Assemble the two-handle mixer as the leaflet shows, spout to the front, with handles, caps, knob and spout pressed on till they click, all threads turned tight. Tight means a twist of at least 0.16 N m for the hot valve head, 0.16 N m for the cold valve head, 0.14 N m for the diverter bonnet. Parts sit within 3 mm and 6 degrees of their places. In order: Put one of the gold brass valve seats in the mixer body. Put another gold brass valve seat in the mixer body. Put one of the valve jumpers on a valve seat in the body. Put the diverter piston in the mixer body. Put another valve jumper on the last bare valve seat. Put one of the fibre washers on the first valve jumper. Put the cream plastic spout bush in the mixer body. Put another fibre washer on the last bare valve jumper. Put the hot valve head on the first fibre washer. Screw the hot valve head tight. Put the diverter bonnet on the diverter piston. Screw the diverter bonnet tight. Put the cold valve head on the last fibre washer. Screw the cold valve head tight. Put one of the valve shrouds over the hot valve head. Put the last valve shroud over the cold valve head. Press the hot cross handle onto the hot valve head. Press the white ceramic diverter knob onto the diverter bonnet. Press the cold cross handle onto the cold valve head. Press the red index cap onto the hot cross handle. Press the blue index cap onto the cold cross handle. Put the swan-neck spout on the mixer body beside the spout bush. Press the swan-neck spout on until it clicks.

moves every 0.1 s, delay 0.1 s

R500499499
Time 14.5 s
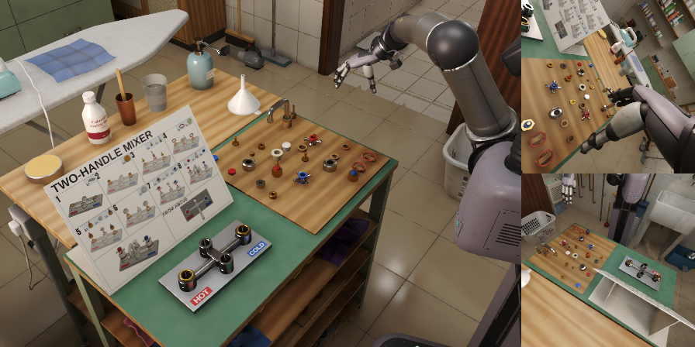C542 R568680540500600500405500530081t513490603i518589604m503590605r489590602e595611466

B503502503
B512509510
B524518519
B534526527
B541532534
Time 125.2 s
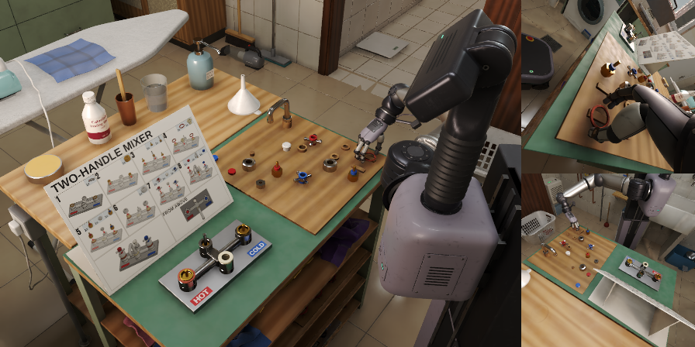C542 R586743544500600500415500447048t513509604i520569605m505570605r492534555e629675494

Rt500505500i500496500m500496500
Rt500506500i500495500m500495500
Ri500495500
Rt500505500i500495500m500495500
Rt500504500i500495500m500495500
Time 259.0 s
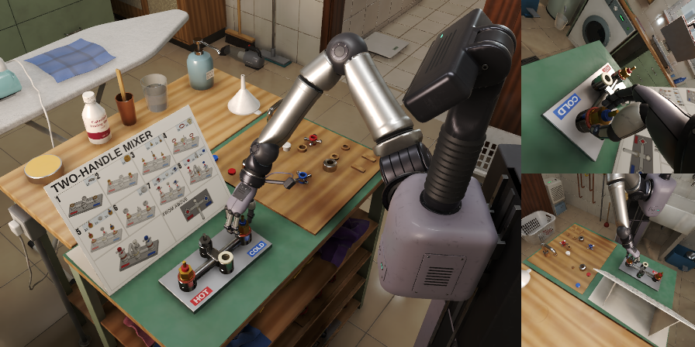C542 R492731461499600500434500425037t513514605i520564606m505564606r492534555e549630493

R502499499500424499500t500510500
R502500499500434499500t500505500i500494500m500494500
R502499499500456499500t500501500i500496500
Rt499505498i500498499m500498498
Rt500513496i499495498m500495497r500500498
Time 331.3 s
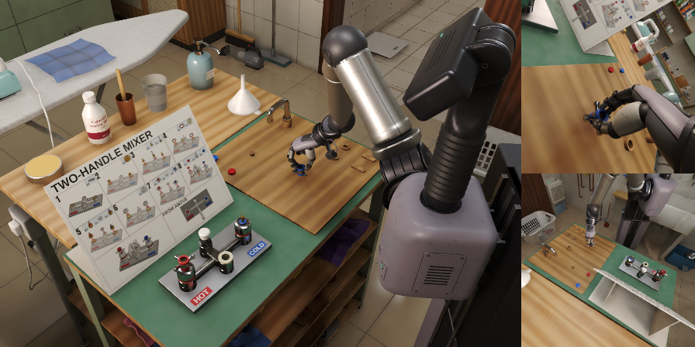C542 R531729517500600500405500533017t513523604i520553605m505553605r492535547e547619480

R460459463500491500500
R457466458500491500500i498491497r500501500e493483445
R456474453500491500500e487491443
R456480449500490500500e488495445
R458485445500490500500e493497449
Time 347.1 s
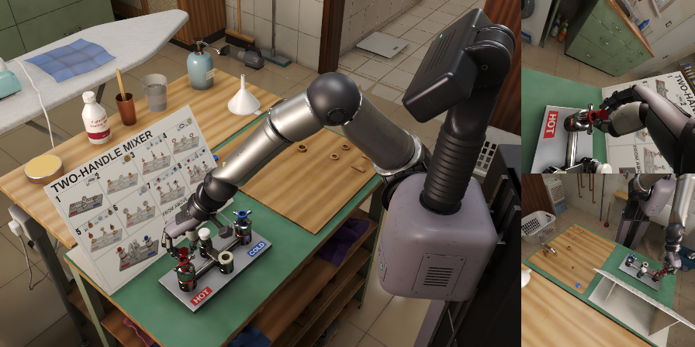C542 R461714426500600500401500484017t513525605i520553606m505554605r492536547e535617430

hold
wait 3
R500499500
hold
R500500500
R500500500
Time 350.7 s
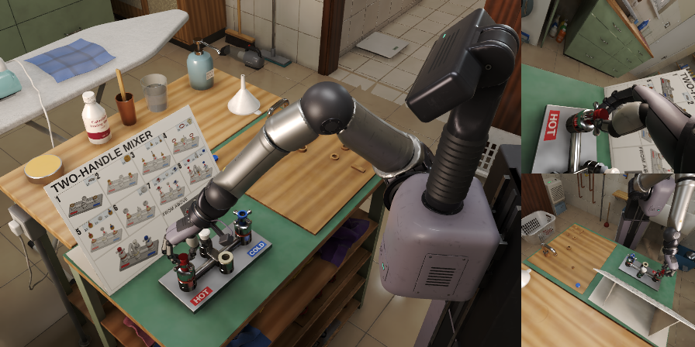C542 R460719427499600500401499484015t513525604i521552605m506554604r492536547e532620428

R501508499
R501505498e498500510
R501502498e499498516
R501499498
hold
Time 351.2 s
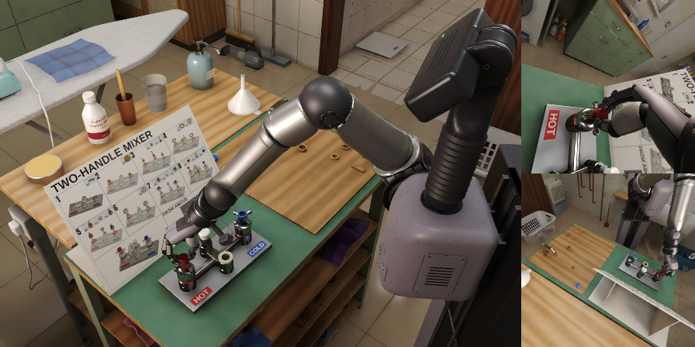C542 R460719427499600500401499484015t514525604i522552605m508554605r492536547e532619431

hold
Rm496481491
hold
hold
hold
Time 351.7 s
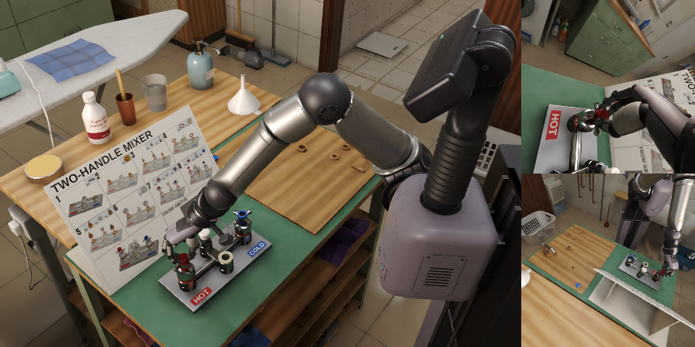C542 R461719426500600500401500483014t512526604i521551605m501553604r492536547e532619433

hold
hold
R499499500
Rt504528488i497487495m504486494
Rt501510497i499495498m502496498
R500500500t500499500i500501500m499501500
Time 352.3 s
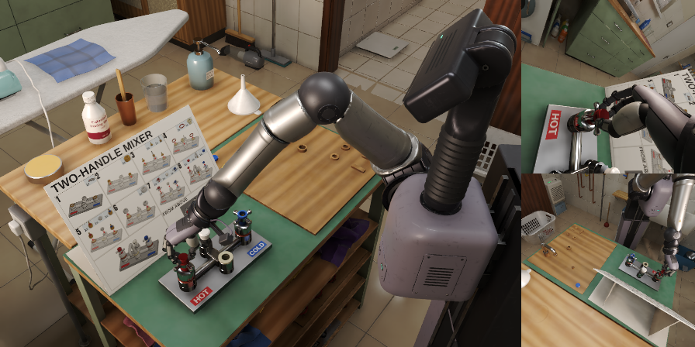C542 R461719426500600500401500483013t512526604i521551605m500552604r492536547e532619434

Rt499498500i500502500m499502500
Rt500498500i500503500m498503500
Rt500497500i500504500m499504500
Rt500496499i499505500m502505500r500499504
Rt500497500m503503500
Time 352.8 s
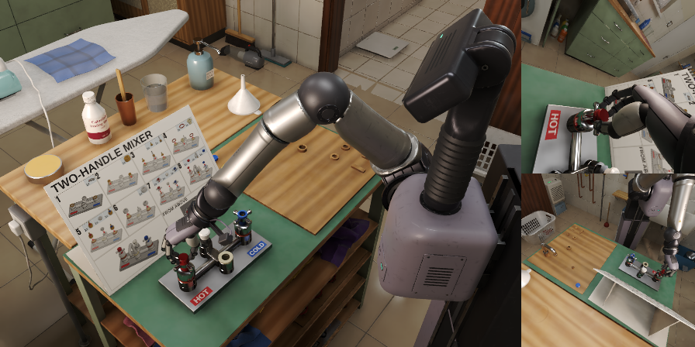C542 R461719427500600500401500483021t512522604i522555605m499555605r492536547e532619434

Ri499502500m504502500r500500506
Rm503500500r500499505
Rt501501500i499500500r500499504
Rt501501500m502500500
Rr500500501
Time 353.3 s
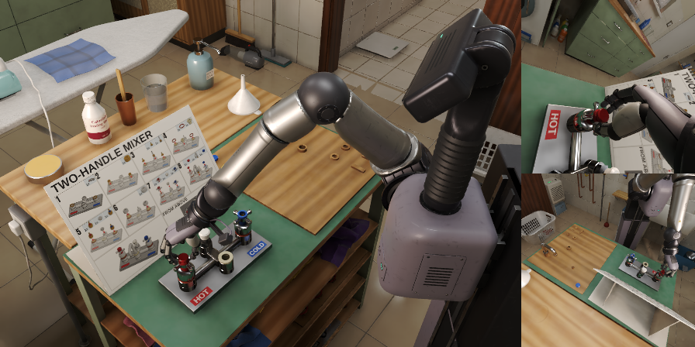C542 R461719427500600500401500483027t512519604i520559605m504558605r492534554e532619434

hold
Rr500500501
R500497499
R501485499
R502471501500501500500t500499500i500501500m500502500
R513463510500502500500
R525464521500503500500
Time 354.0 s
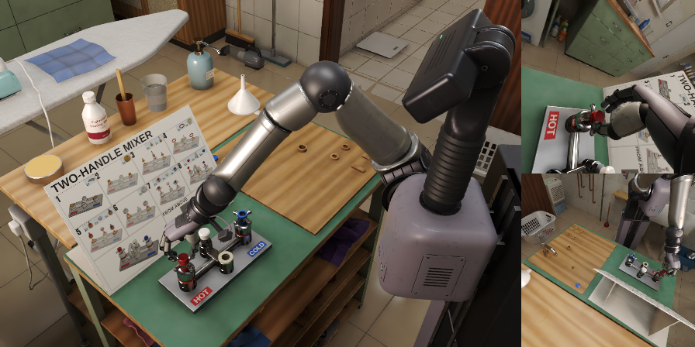C542 R461714427500600500401500484027t513520604i520559605m505559605r492534556e533617441

R538475533500503500500t500499500
R547486541500503500500
R550494548500504500500
R550497553500505500500
R547499557500505500500
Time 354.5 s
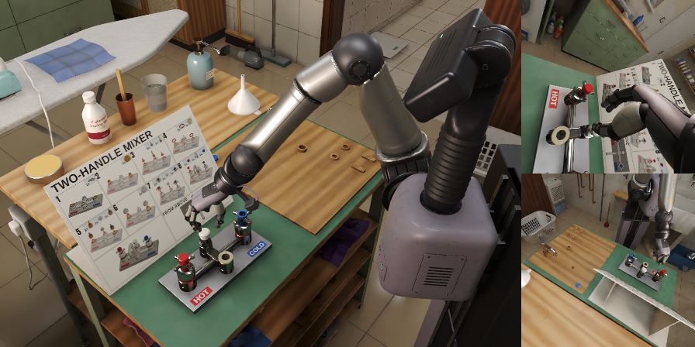C542 R476706441500600500401500488029t512519604i520560605m505560605r492534556e547607447

R544501560500505500500e521491511
R539502563500505499500e517494525
R534504566500505499500e510498525
R527505568500505499500e497503517
R521506570500504499500e482509506
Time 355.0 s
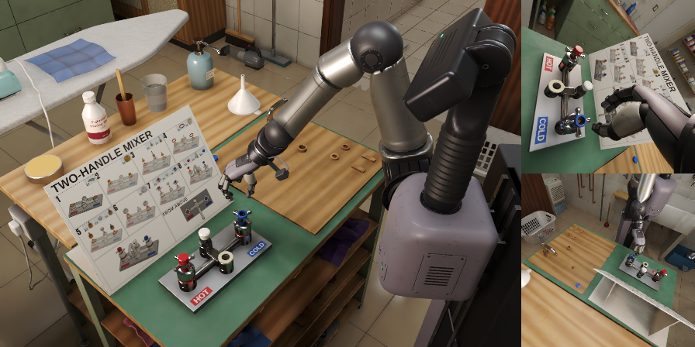C542 R492706466500600500400500495029t512519604i520560605m505560605r492534556e555603450

R512507571501504500500e473513508
R505507572501504500500
R496508572501505500500
R490510572501505499500
R483511571501505499500
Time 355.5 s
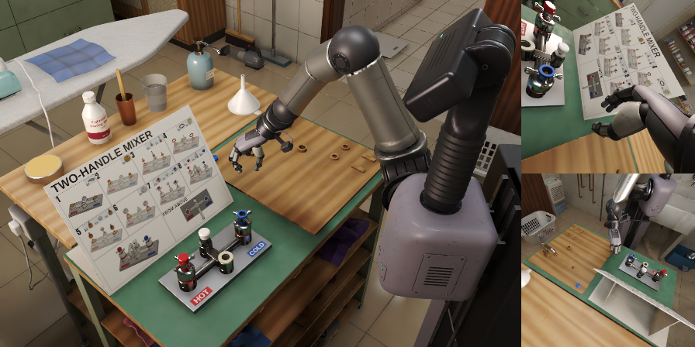C542 R495709492500600499400500500029t512519604i520560605m505560605r492534556e547608457

R476513568501505500500
R470514565501505500500
R466516563501505500500
R462519560501504500500
R460522557501504501500
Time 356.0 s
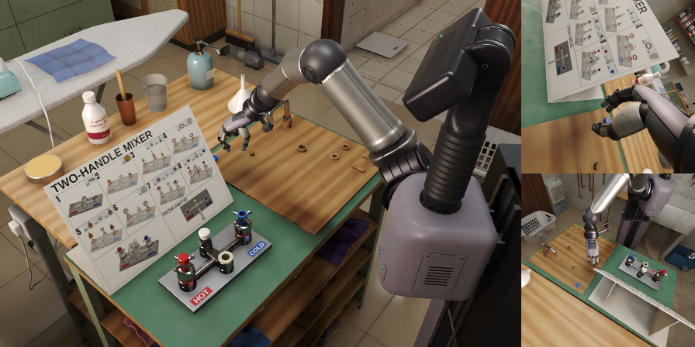C542 R485715521501600499400501507029t512519604i520560605m505560605r492534556e536622471

R458527552501505501500
R460532547501505501500
R468534535500504501500
R478532522500503501500
R488523511
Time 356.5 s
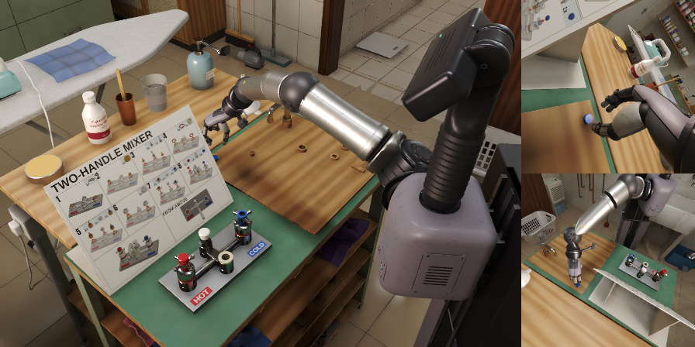C542 R470727541502600499401502513029t512519604i520560605m505560605r492534556e526647483

R494512504501502502500
hold
R499500499
hold
hold
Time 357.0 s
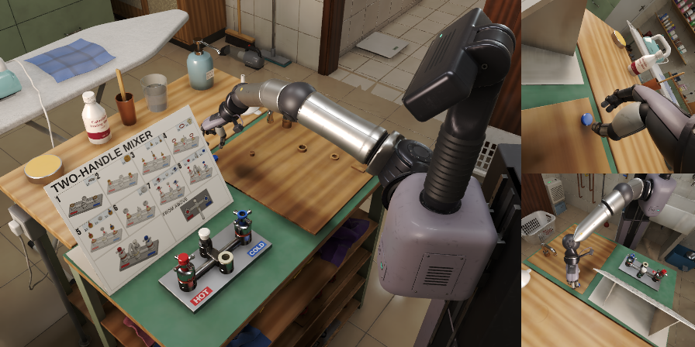C542 R468732543500600500401500515029t512519604i520560605m505560605r492534556e526655485

hold
hold
hold
R500499498
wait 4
R501509499
R501519499
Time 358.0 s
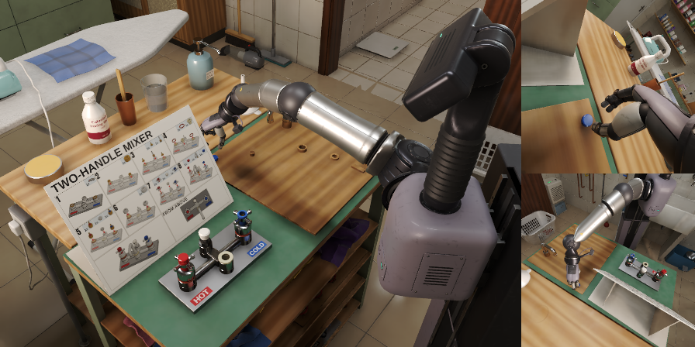C542 R467732543500600500401500515029t512519604i520560605m505560605r492534556e526655485

R501527499
R500527499500500500500
R501522499
R501515499
R501508499
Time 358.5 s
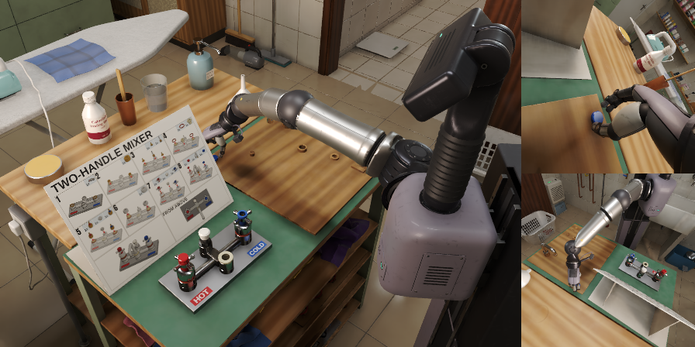C542 R467741543500600500401500515029t512519604i520560605m505560605r492534556e525662487

hold
hold
Rt500504500i500497500m500497500
R501499499t500505500i500496500
Ri500496500m500496500
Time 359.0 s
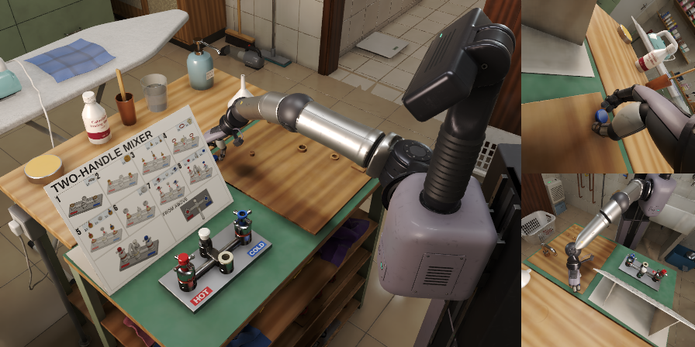C542 R467743543500600500401500515028t512519604i520559605m505560605r492534556e526664487

Rt500504500i500496500m500496500
Rt500503500i500496500
Rt500499500i500496500
Rt500503499i500499500m500499500
Rt501511497i499496499m500496499r500500498
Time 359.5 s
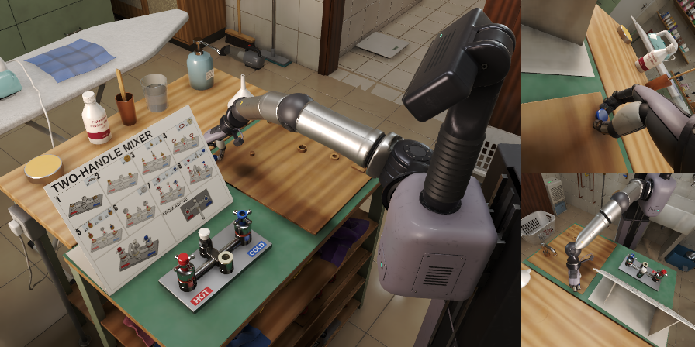C542 R467743543500600500401500515020t512522605i520554605m505556605r492534556e526664487

Rt502516495i499496498m500495498
Rt501514496i499495498r500500497
Ri499493498m500493498
Rr500500498
Rr500500498
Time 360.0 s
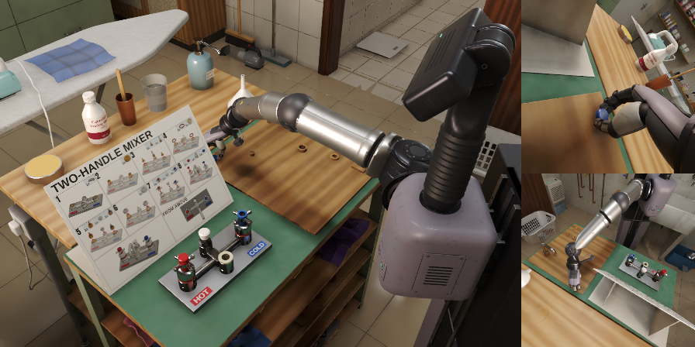C542 R467743543500600500401500515017t513525604i520554605m505556605r492534553e526664487

Rr500500498
hold
Rr500500498
hold
R501497499
R501485498m499493497r500501498e502487501
R503470496500499500500
R509454489500497500500
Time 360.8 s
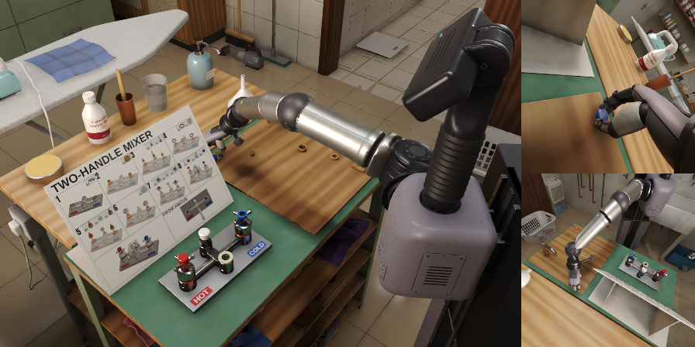C542 R467743543500600500401500515017t513525604i520554605m506555605r492534549e526663487

R517446480500494500500
R525446469500492500500r499501499
R532450459500491500500t501515496i499493498m500493497
R536458452500491500500t501516495i499492497m500492497
R537465446500491499500t502518494i499491497m500491496e525439472
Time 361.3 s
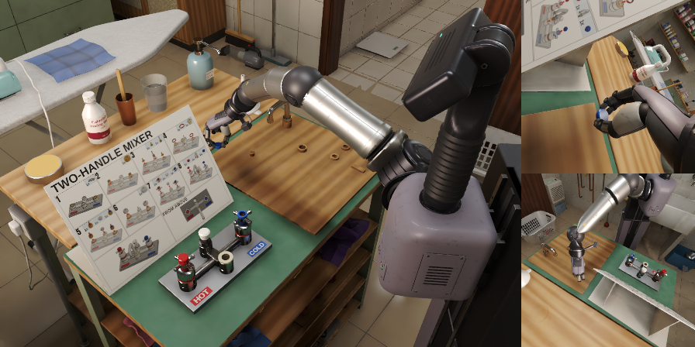C542 R473724535500600500400500507017t513525604i520554605m505555605r491536547e528641481

R536472440499491499500e526446471
R534477437499490499500
R530481434500490499500
R526485431500490500500
R522489429500490499500
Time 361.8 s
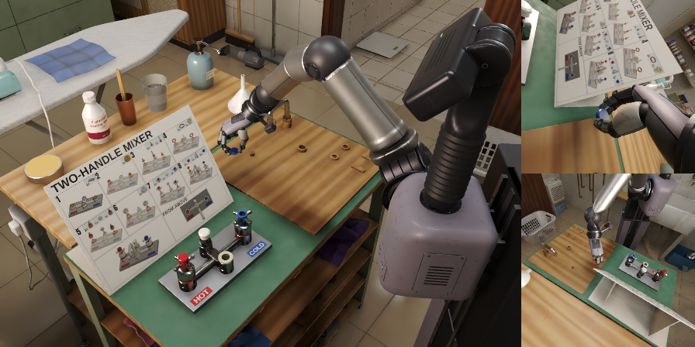C542 R487713512500600500400500495016t513525604i520553605m505555604r491536547e538619469

R518492428499490499500e522474467
R514495427499491499500
R510498426499491500500
R505502427500491500500
R502505430500490500500
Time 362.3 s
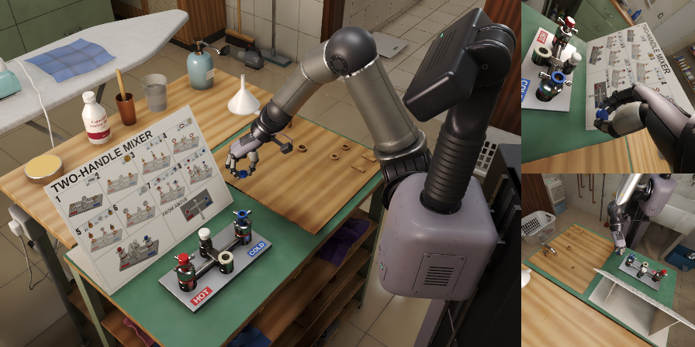C542 R493710487500600500401500483016t513525604i520553605m505555604r491536547e546609456

R499509441500491499500
R499512455500493499500
R499510472
hold
hold
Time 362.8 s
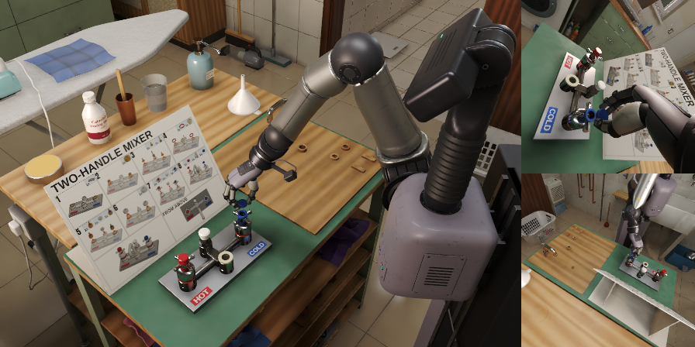C542 R493713463500600500404500472016t513525604i520553605m505555604r491536547e547607447

hold
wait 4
R500500500
hold
hold
hold
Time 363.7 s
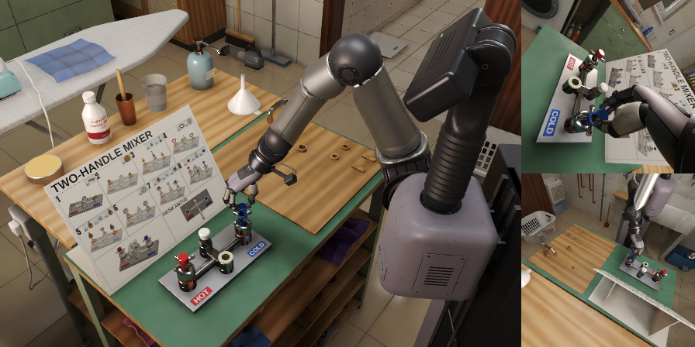C542 R493714461500600500404500471016t513525604i520553605m505555604r491536547e546608447

hold
R500501499
R500504499
R500506500
R500507500
R500506500t501518494i498491497
R500504499
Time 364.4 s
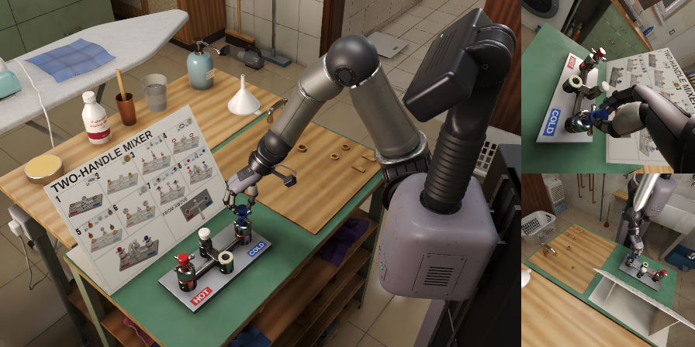C542 R493715462500600500404500471016t513525604i520553605m505555604r491536547e544608447

R500503499
R500502498
R500502499
R500502499
hold
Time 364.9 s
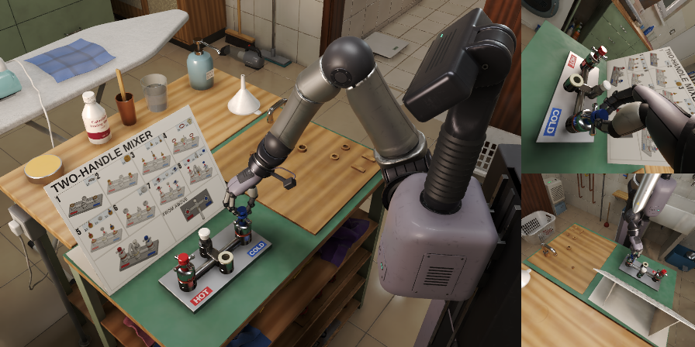C542 R493717462500600500404500471016t513525604i520553605m505555604r491536547e543609448

R500501499
R500501499
hold
hold
hold
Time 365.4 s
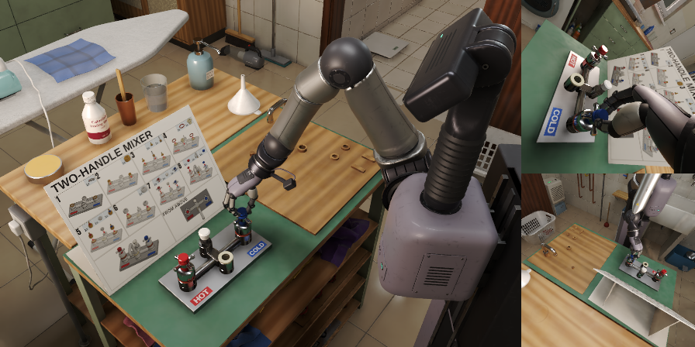C542 R493718462501600500404501471016t513525604i520553605m505555604r491536547e542610448

R500504499t501522492i498489496m500489496
R500508499t503533484i497483493m500484492
R500510499t504534483i497482493m500483492
R500511499t504535482
R500511500
R501511500t505536481
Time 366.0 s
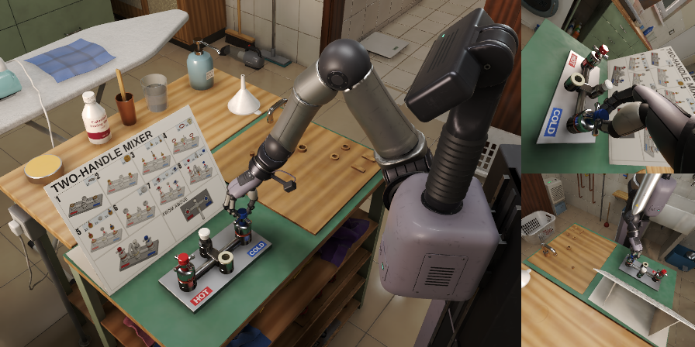C542 R492719461499600500404499471016t512525604i519552605m506554604r491536547e541611448

R500511500500499499500
hold
R500508500
R500505500
R500502500
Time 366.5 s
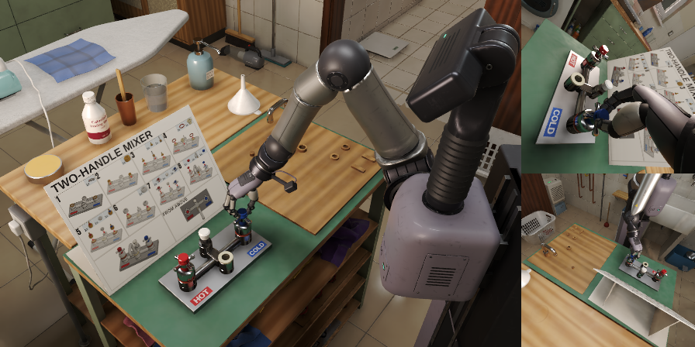C542 R493719461499600500404499471016t513525604i519552605m507555604r491536547e541611448

R500500500
R500500499
R500500499
hold
hold
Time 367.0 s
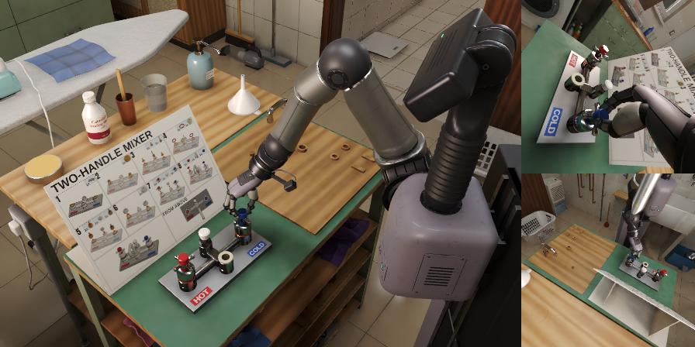C542 R493718462500600500404500471016t513525604i519553605m507555605r491536547e542610448

hold
R500499499
hold
R500498499
Rt503526490i498487496m498487495
Rt501509498i500496499m499495499
R500499499t500499500i500501500m500501500
Rt500498500i500502500m501503500
R500500499t500497500i499503500m501504500
Rt500497500i499504500m501504500
Rm500502500
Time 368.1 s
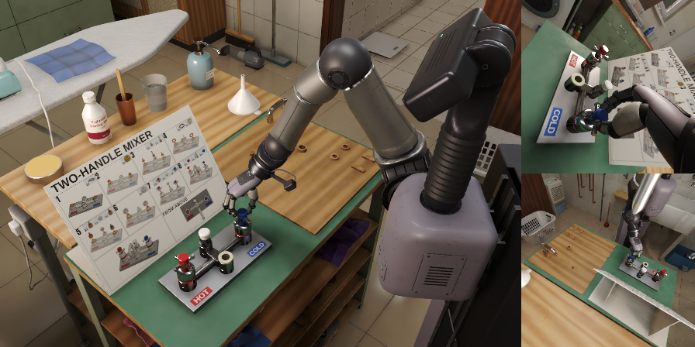C542 R493718461500600500404500471022t513522604i520555605m507558605r491536547e542610448

Rt500497500i500501500m500499500r500499501
Rt500499500i501501500m499499500r500499504
Rm499499500
Rm499500500r501499505
Rm499500500r501499505
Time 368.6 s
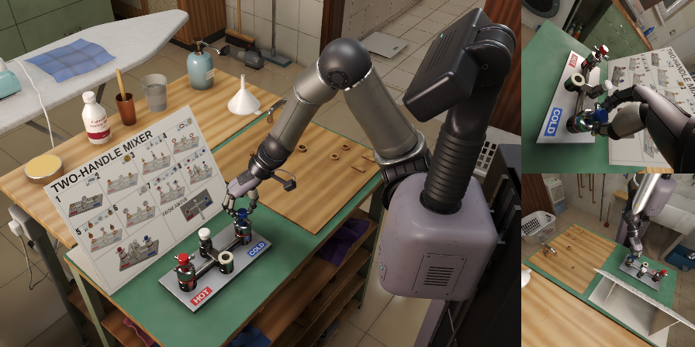C542 R492718462500600500404500471026t513519604i520558605m506559605r491535550e542610448

hold
Rr500500503
hold
R501497500
R501487504
R503477511500501500500t500499500i500501500m500501500
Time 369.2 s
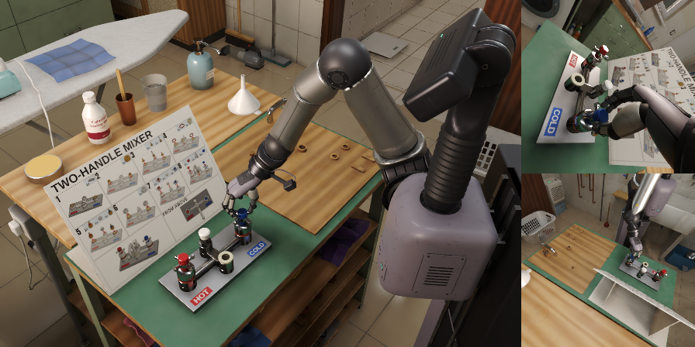C542 R492718462500600500404500471026t513520604i520558605m506559605r492534555e542610448

R507472528500506500500
R511475545501511500500
R513480558501515500500
R515486565501516500500e502500510
R515489568501517500500e496504511
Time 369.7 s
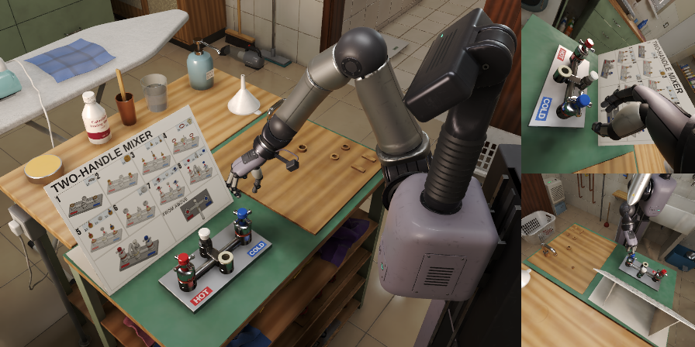C542 R495710471500600500403500477028t512519604i520559605m506560605r492534556e549606451

R516491569502517500500
R516492569502517500500
R516494569502517500500
R516495569502517500500
R516496569502517499500
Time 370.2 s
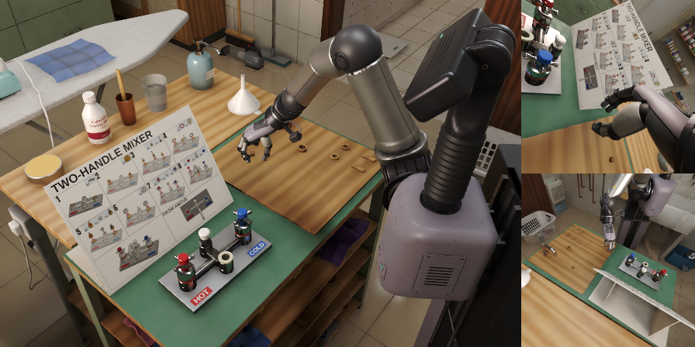C542 R501706501500600501400500502028t512519604i520559605m506560605r492534556e548608458

R516496569502518499500e495513529
R516497569502518499500
R516497570502518500500
R517498570502517500500
R516498570502517500500
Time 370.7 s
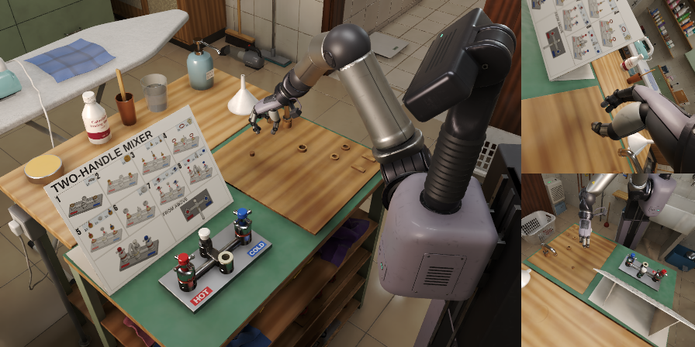C542 R507705529501600503403500526028t512519604i520559605m506560605r492534556e545614469

R516498569502517499500
R516499569502517500500e496529534
R516500569502517500500e498532535
R516501568502517500500e499535536
R515501566502517499500e500538535
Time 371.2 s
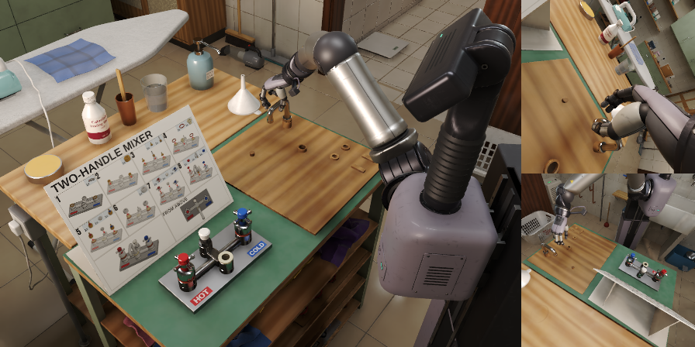C542 R514705557502600504412500548028t512519604i520559605m506560605r492534556e543624482

R513503556502515499500
R510503544502513500500
R506503527501509500500
R503501513
hold
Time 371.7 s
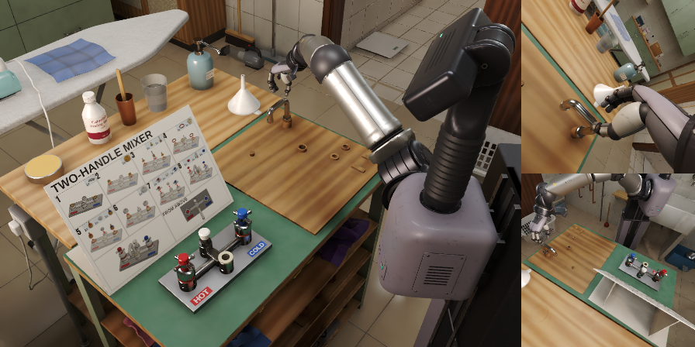C542 R519706578504600504423501564028t512519604i520559605m506560605r492534556e543637494

hold
hold
hold
R500510499501499500500
R500520499
R500527499
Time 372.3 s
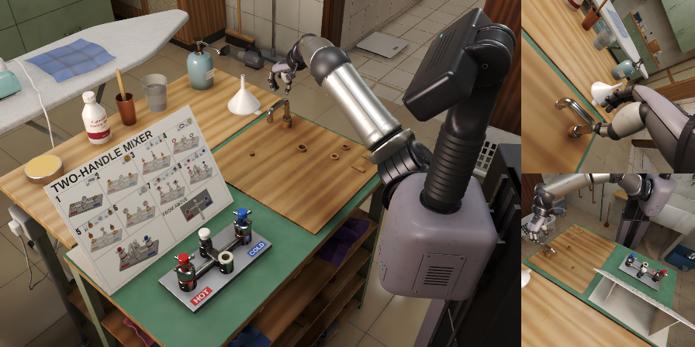C542 R519707580504600505424500565028t512519604i520559605m506560605r492534556e543639494

R500527500500499501500
R500522499
R500515499
hold
R501504499
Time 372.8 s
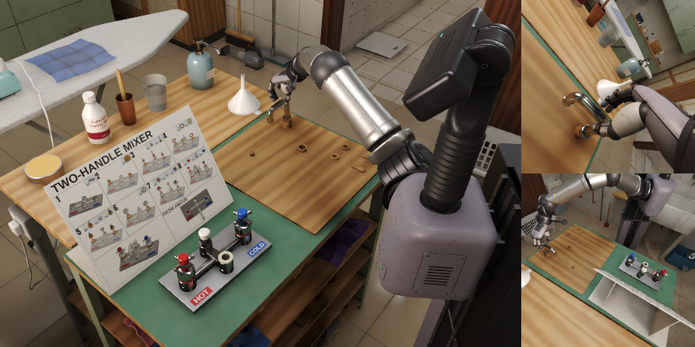C542 R519716580504600505423500564028t512519604i520559605m506560605r492534556e543643497

hold
Rt500504500i500496500m500496500
Rt500505500i500495500m500495500
Rt500505500i500495500
Rt500504500i500495500m500495500
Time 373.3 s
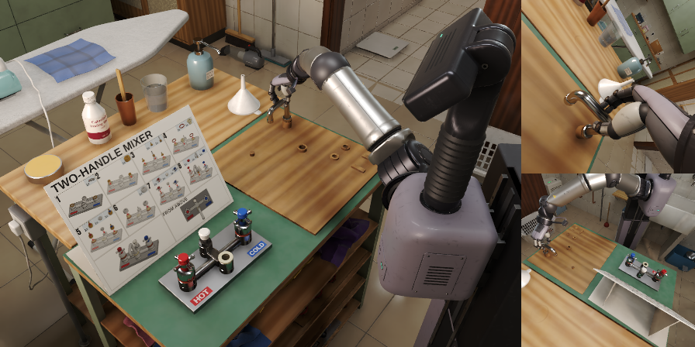C542 R519718580503600505423499564025t512520604i520558605m506558605r492534556e544643497

Rt500504500i500495500m500495500
Rt500504500i500494500m500495500
Rt500501500i500499500m500499500
Rt501511497i499495498m499496498r500500499
Rt502522492i498490496m499491495r500500497
